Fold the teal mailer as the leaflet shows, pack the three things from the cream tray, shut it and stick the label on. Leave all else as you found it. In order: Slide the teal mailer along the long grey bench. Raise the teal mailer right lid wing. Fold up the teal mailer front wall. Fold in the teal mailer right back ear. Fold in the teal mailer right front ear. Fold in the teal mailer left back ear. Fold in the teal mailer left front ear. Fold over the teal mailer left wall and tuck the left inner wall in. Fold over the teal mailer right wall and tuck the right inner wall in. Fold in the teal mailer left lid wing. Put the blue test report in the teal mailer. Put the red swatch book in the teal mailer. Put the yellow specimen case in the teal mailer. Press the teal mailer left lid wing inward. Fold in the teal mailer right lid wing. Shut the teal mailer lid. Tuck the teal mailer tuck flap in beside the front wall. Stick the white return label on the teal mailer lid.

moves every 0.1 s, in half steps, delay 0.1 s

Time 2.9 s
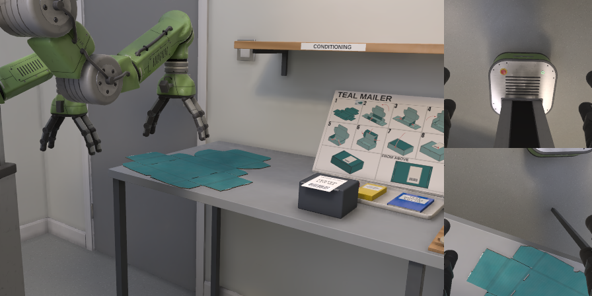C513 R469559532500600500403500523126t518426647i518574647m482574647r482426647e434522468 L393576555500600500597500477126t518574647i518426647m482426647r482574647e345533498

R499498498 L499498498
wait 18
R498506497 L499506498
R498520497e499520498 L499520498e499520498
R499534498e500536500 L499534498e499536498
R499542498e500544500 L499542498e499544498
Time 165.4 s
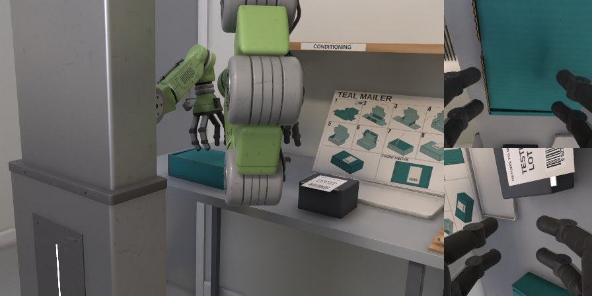C513 R541569527553571547448571453036t518474647i518526647m482527647r482474646e513559429 L492577580516598488561500579072t518544647i518456647m482456647r482544647e449542523

B474458499
R497500505500500500500 B480467499
R495500504 B487478499
hold
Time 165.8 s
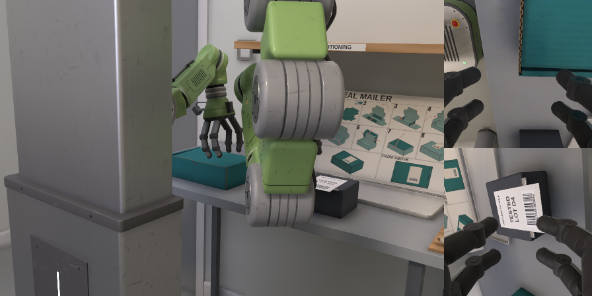C513 R549569507553571547447571453036t518474647i518526647m482527647r482474646e520559410 L500577560516598488561500579072t518544647i518456647m482456647r482544647e457542504

hold
hold
hold
hold
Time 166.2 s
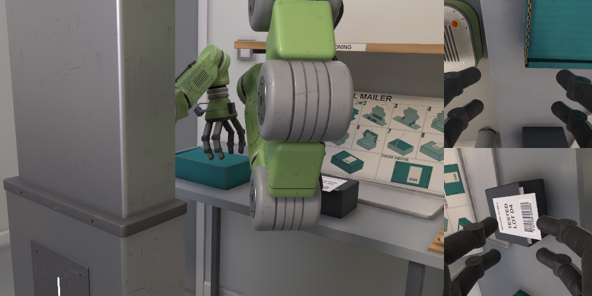C513 R550569506553571547447571453036t518474647i518526647m482527647r482474646e521559407 L501578558516598487561500579072t518544647i518456647m482456647r482544647e458542501

hold
hold
hold
hold
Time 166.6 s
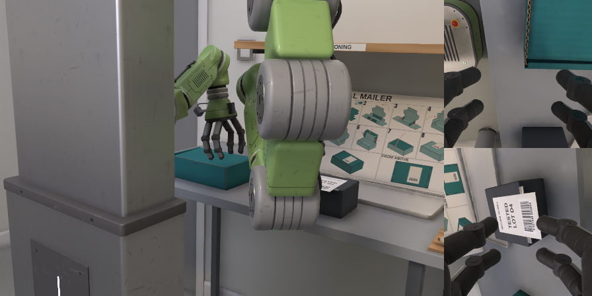C513 R550569505553571547447571453036t518474647i518526647m482527647r482474646e521559407 L501578558516598487561500579072t518544647i518456647m482456647r482544647e458542501

hold
R497532501510500487500e504524474
R496564502522500476500
R494576501525500471500
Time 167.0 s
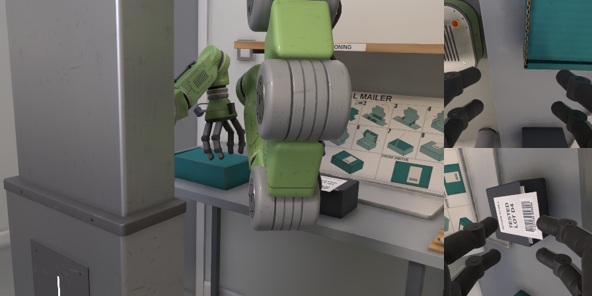C513 R550571506555568549449573454036t518474647i518526647m482527647r482474646e521561405 L501578558516598487561500579072t518544647i518456647m482456647r482544647e458542501

R494562501524498477500
R496540500514498485500
hold
R498500499
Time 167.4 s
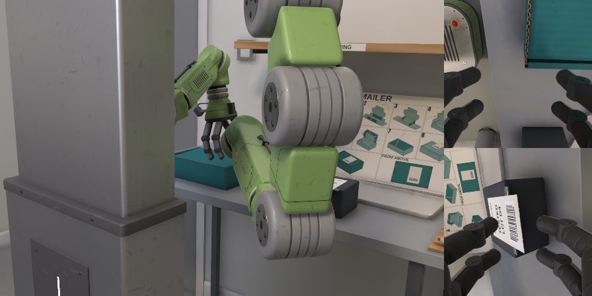C513 R549583506564551558463586466036t518474647i518526647m482527647r482474646e524565396 L501578558516598487561500579072t518544647i518456647m482456647r482544647e458542501

hold
R502502501
R519512514
R536522529
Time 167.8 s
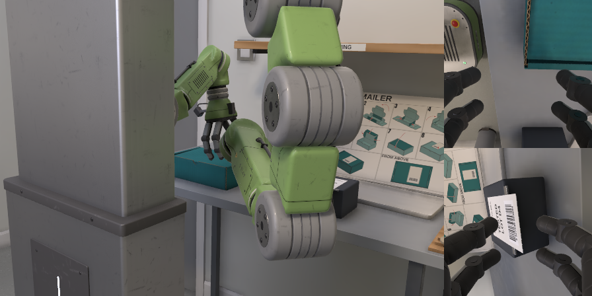C513 R549584507564550558463587466036t518474647i518526647m482527647r482474646e524565396 L501578558516598487561500579072t518544647i518456647m482456647r482544647e458542501

R538522530
R527512524
R514504511
R503500502
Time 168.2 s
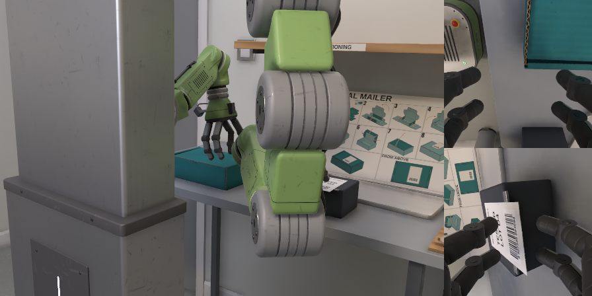C513 R556588513564550558463587466036t518474647i518526647m482527647r482474646e522567400 L501578558516598487561500579072t518544647i518456647m482456647r482544647e458542501

hold
hold
Rt500503500i500497500m500497500r500503500
Rt500505500i500495500m500495500r500505500
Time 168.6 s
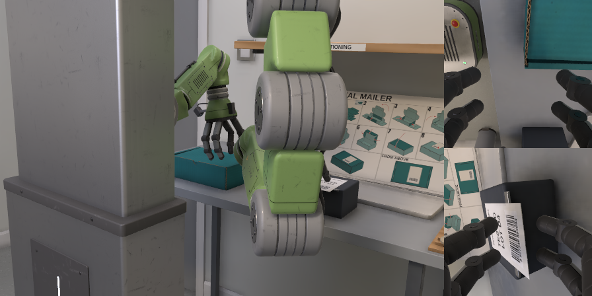C513 R557588513564550558463587466036t518474647i518526647m482527647r482474646e522567401 L501578558516598487561500579072t518544647i518456647m482456647r482544647e458542501

Rt500505500i500495500m500495500
Rt500505500i500495500m500495500r500505500
Rt500505500i500494500m500495500r500505500
Rt500505500m500495500r500505500
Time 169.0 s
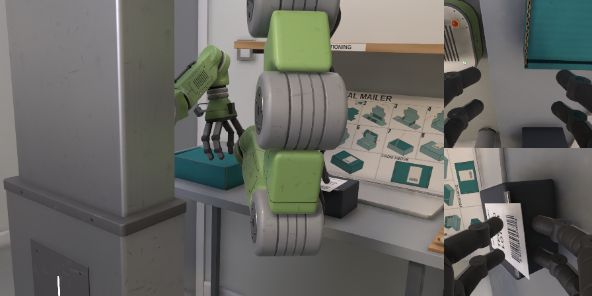C513 R557588513564550558463587466026t518479647i518521647m482522647r482478646e522567401 L501578558516598487561500579072t518544647i518456647m482456647r482544647e458542501

Rt500505500i500494500m500495500r500505500
Rt500505500i500494500m500495500r500505500
Rt500505500i500494500m500495500r500505500
Rt500505500i500494500m500494500r500505500
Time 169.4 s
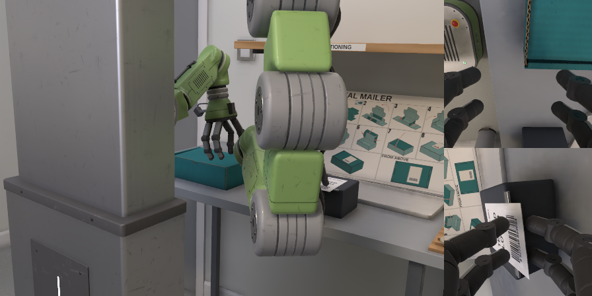C513 R557588513564550558463587466013t518485647i518515647m482516647r482484647e522567401 L501578558516598487561500579072t518544647i518456647m482456647r482544647e458542501

Rt500505500i500494500m500494500r500505500
Rt500505500i500494500m500494500r500505500
Rt500505500i500494500m500494500r500505500
Rt500501500m500494500r500505500
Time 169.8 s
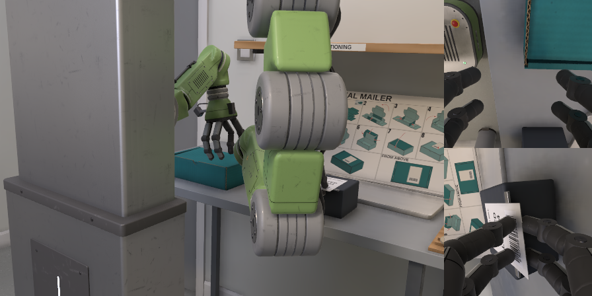C513 R557588513564550558463587466001t518491647i518508647m482510647r482490647e522567401 L501578558516598487561500579072t518544647i518456647m482456647r482544647e458542501

Rt500500499i500496499r500502500
Rt500507497i500491496m500492496r500507497
Rt500513494i500485492m500486492r500514492
Rt500516492i500480489m500481489r500520489
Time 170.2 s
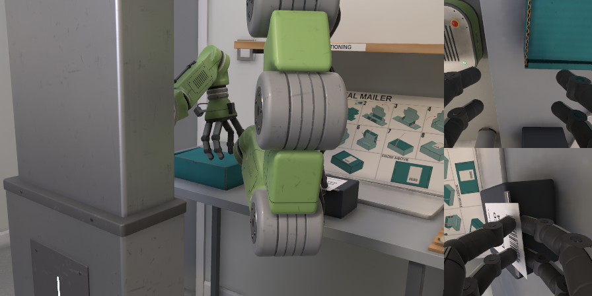C513 R556588513564550558463587466000t518491647i518506647m482506648r482492647e522567401 L501578558516598487561500579072t518544647i518456647m482456647r482544647e458542501

R499500497
R494494494t500514493r500518491
R492486490
R487474483
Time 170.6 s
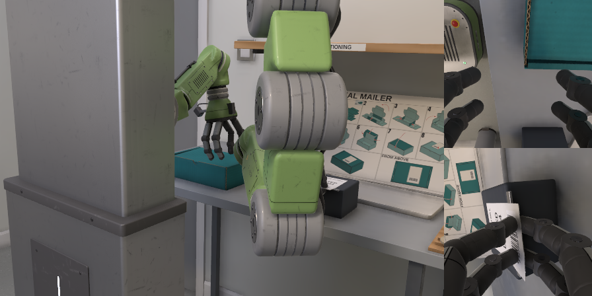C513 R557587513565550558463587466000t518493646i518505647m482505646r482493646e522567401 L501578558516598487561500579072t518544647i518456647m482456647r482544647e458542501

R484460481
R486440489
R488430497
R491430504
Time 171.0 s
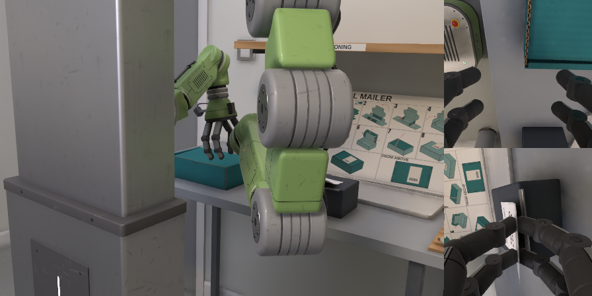C513 R554579510564550558463587466000t518494646i518504646m482505646r482494646e522565399 L501578558516598487561500579072t518544647i518456647m482456647r482544647e458542501

R492442505
R496464502
hold
hold
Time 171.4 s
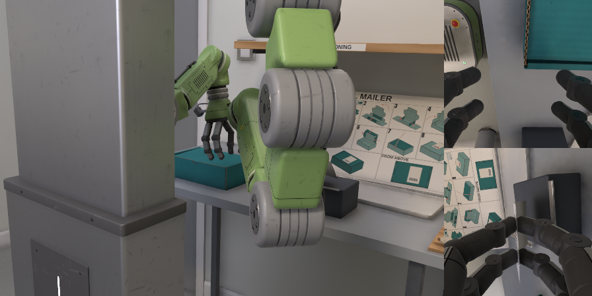C513 R552568511564550558463586466000t518494646i518504646m482505646r482494646e522564404 L501578558516598487561500579072t518544647i518456647m482456647r482544647e458542501

hold
hold
B500505500
B500514500
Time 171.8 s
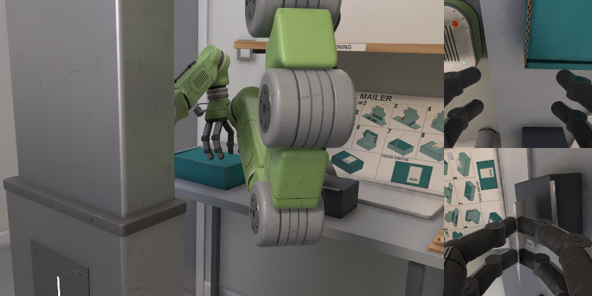C513 R552568511564550558463587466000t518494646i518504646m482505646r482494646e522564404 L501578558516598487561500579072t518544647i518456647m482456647r482544647e458542501

B500525500
B500536500
B501545500
B501553499
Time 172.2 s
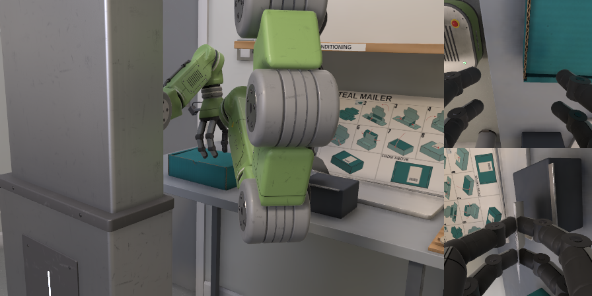C513 R546568516564550558463587466000t518494646i518504646m482505646r482494646e515564409 L495578563516598488561500579072t518544647i518456647m482456647r482544647e451542507

R494498501 B501557499
B500562499
B500564500
B500565500
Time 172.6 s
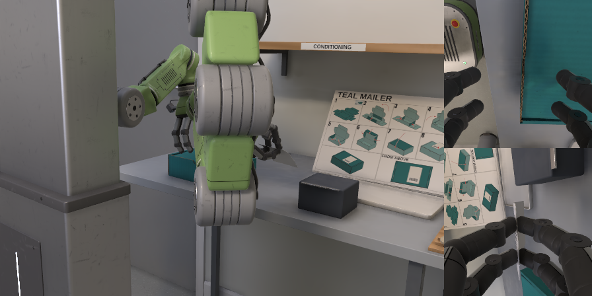C513 R528568531564550558463587466000t518494646i518504646m482505646r482494646e497564423 L477578578516598487561500579072t518544647i518456647m482456647r482544647e433542521

Ri500483491 B501564500
B501561499
B501556499
B500549500
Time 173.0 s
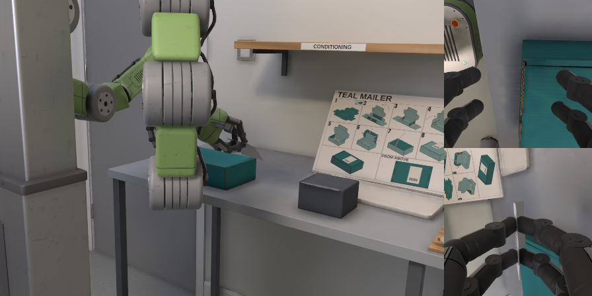C513 R506568547565550558463587466000t518494646i518505646m482505646r482494646e476564440 L456578594516598487561500579072t518544647i518456647m482456647r482544647e412542538

B500542500
B500532500
B501522500
B501512500
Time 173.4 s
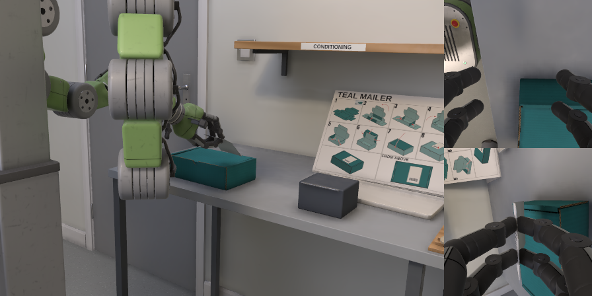C513 R492568558565550557463587466000t518494646i518505646m482505646r482494646e462564451 L441578605516598487562500579072t518544647i518456647m482456647r482544647e398542548

hold
hold
hold
hold
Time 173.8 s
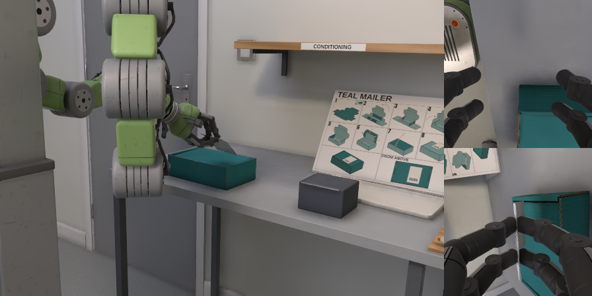C513 R491568560565550557463587466000t518494646i518505646m482505646r482494646e460564453 L440578607516598487562500579072t518544647i518456647m482456647r482544647e396542551

hold
hold
hold
hold
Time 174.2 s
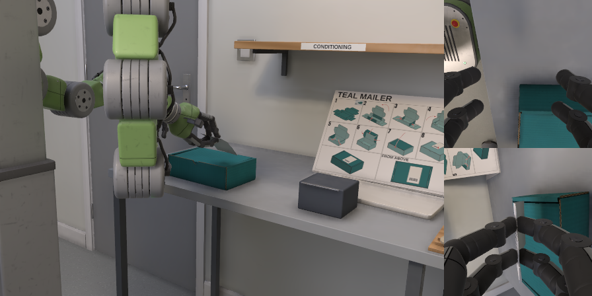C513 R491568560565550558463587466000t518494646i518505646m482505646r482494646e460564453 L440578607516598487561500579072t518544647i518456647m482456647r482544647e396542551

hold
hold
Re500502500 Le499490497
Re500504500 Le497478493
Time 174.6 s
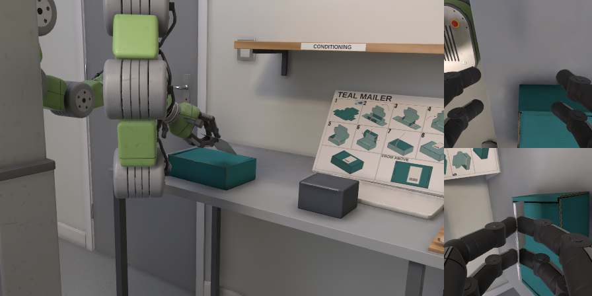C513 R491568560565550558463587466000t518494646i518505646m482505646r482494646e460564453 L440578607516598487561500579072t518544647i518456647m482456647r482544647e396542551

Re499504502 Le495470492
hold
hold
R496498545 L543496510506500501500
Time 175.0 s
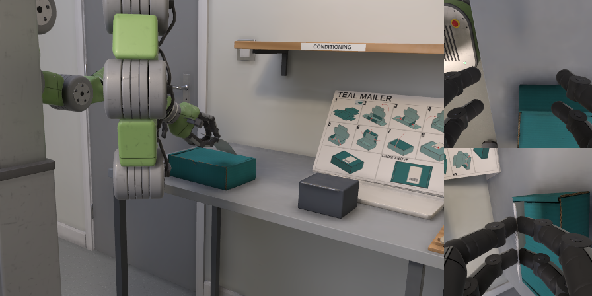C513 R491568560565550558463587466000t518494646i518505646m482505646r482494646e460565453 L440578607516598487562500579072t518544647i518456647m482456647r482544647e396538549

R496496591500502500500 L590492522511498505500
R496496613 L616492529514498504500
R500504603502502501500 L616494529514498504500
R505520571 L615490526517498503500
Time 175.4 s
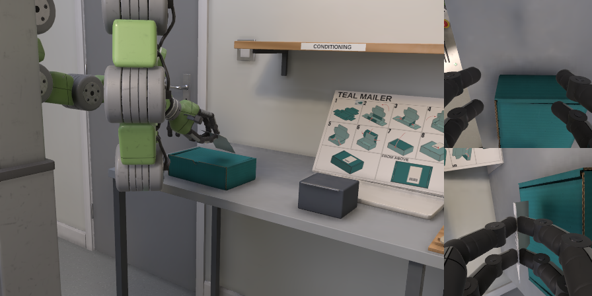C513 R490567575566550557463587467000t518494646i518505646m482505646r482494646e458565468 L454577611514599493561497579073t518544647i518456647m482456647r482544647e404538555

R507534535 L612486524517498503500
R502540504 L613486522517498503500
R496536488500500500500 L614488521517498503500
R492528486 L611494514515498502500
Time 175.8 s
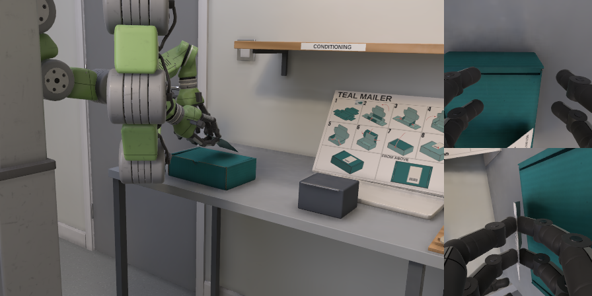C513 R491573585566550557462587468000t518494646i518505646m482505646r482494646e457565476 L477576618510599503560492579073t518544647i518456647m482456647r482544647e419533561

R493522489 L606498499513500501500
R494516491 L592508465
R492512490 L579516433
R494506491 L557530427
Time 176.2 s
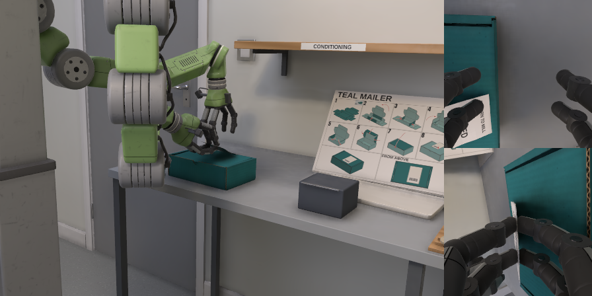C513 R490579583566550556462587467000t518494646i518505646m482505646r482494646e457566473 L499576617508599510560487579073t518544647i518456647m482456647r482544647e434526563

L537536440
L516536466
L506532483500500500500
Ri500484492m500482490r500518490 L500534488
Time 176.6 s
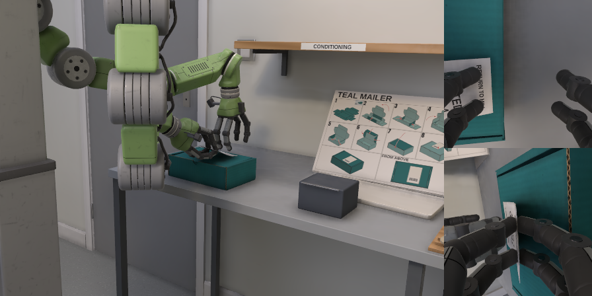C513 R490582580566551556463586466000t518494646i518505646m482505646r482494646e457566471 L507581607509599512560485579073t518544647i518456647m482456647r482544647e438529558

R499496502500500500500 L496492500500500500500
hold
R498494499502500501500 L495486497
hold
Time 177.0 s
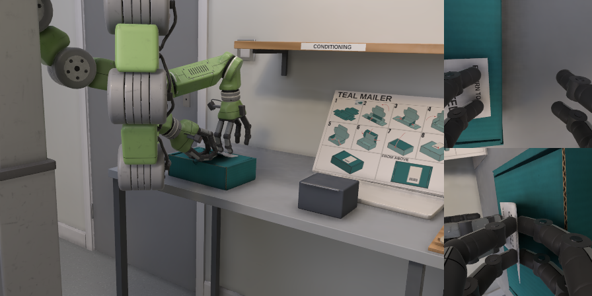C513 R489583580566551555463586465000t518494646i518505646m482505646r482494646e457566471 L508583607509599512559485579073t518544647i518456647m482456647r482544647e438529557

R500494500
hold
Re501502503 Le500482500
Re501504503 Le500468500
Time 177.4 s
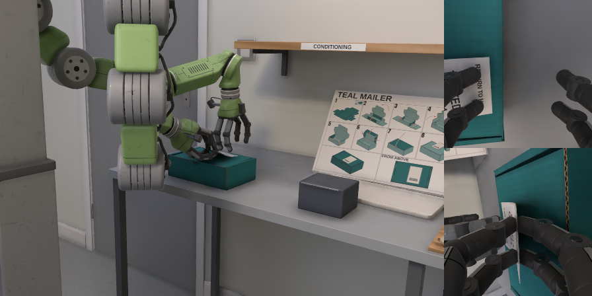C513 R490582581566551556462586466000t518494646i518505646m482505646r482494646e457566471 L508581607509599512559485579073t518544647i518456647m482456647r482544647e438529558

Re501504503 Le500462500
Re501504503 Le500462500
Re501504503 Le502460501
R498498499e501504503 Le502462501
